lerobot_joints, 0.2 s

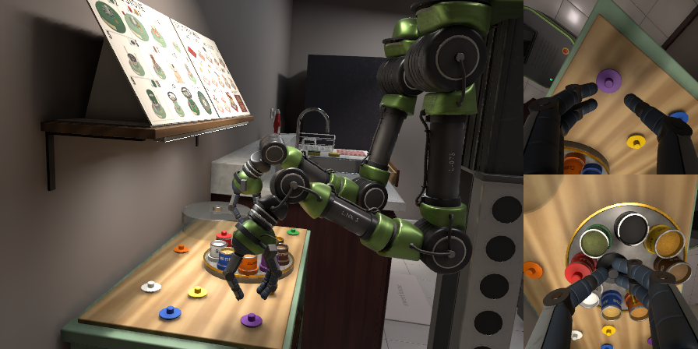R joints -26 7 113 -19 -85 -154, 513 -52 122, 0 0 -100, -100 9 0, 5, tips 0 -11 145, 12 10 147, -12 12 146. L joints 10 -12 127 -14 -77 -161, 424 308 85, 0 0 -100, 86 51 0, 33, tips 0 26 145, 12 -25 146, -12 -24 147. Torso joints 651. Base. Camera 294 1088 477, 15 -97 -18, -99 -16 5
{"right_j1.pos": -25.8, "right_j2.pos": 7.4, "right_j3.pos": 113.1, "right_j4.pos": -19.3, "right_j5.pos": -84.8, "right_j6.pos": -153.7, "right_grip.pos": 4, "right_thumb_x.pos": 0.0, "right_thumb_y.pos": -11.3, "right_thumb_z.pos": 144.9, "right_index_x.pos": 11.5, "right_index_y.pos": 10.3, "right_index_z.pos": 146.5, "right_middle_x.pos": -11.5, "right_middle_y.pos": 11.6, "right_middle_z.pos": 146.4, "left_j1.pos": 10.0, "left_j2.pos": -11.9, "left_j3.pos": 127.1, "left_j4.pos": -13.8, "left_j5.pos": -77.2, "left_j6.pos": -160.7, "left_grip.pos": 26, "left_thumb_x.pos": 0.0, "left_thumb_y.pos": 25.8, "left_thumb_z.pos": 145.3, "left_index_x.pos": 11.5, "left_index_y.pos": -24.7, "left_index_z.pos": 146.2, "left_middle_x.pos": -11.5, "left_middle_y.pos": -24.3, "left_middle_z.pos": 146.5, "t1.pos": 650.6, "forward.pos": 0.0, "left.pos": 0.0, "turn_left.pos": 0.0}

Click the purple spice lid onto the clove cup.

{"right_j1.pos": -22.9, "right_j2.pos": 0.4, "right_j3.pos": 119.8, "right_j4.pos": -17.7, "right_j5.pos": -84.2, "right_j6.pos": -156.0, "right_grip.pos": 0, "right_thumb_x.pos": 0.0, "right_thumb_y.pos": -2.2, "right_thumb_z.pos": 141.3, "right_index_x.pos": 11.5, "right_index_y.pos": 3.3, "right_index_z.pos": 143.9, "right_middle_x.pos": -11.5, "right_middle_y.pos": 3.8, "right_middle_z.pos": 143.4, "left_j1.pos": 10.0, "left_j2.pos": -11.9, "left_j3.pos": 127.1, "left_j4.pos": -13.9, "left_j5.pos": -77.2, "left_j6.pos": -160.7, "left_grip.pos": 27, "left_thumb_x.pos": 0.0, "left_thumb_y.pos": 26.1, "left_thumb_z.pos": 145.4, "left_index_x.pos": 11.5, "left_index_y.pos": -25.0, "left_index_z.pos": 146.3, "left_middle_x.pos": -11.5, "left_middle_y.pos": -24.3, "left_middle_z.pos": 146.6, "t1.pos": 650.6, "forward.pos": -0.1, "left.pos": 0.1, "turn_left.pos": 0.0}
